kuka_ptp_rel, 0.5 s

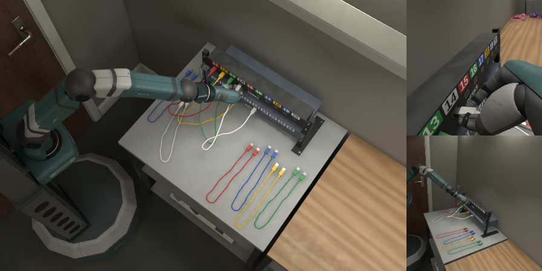R joints 30 37 86 -1 62, 727 -341 1012, 72 20 -66, 26 -97 -1, 2, tips 16 34 124, 16 57 126, 6 45 63. Torso joints 573. Base. Camera 111 -866 2480, 25 30 -92, 75 -67 -1

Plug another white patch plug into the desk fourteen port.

PTP_REL {A1 -0.19, A2 -0.03, A3 0.13, A4 -0.09, A5 -0.11}
GRIP(0.0)
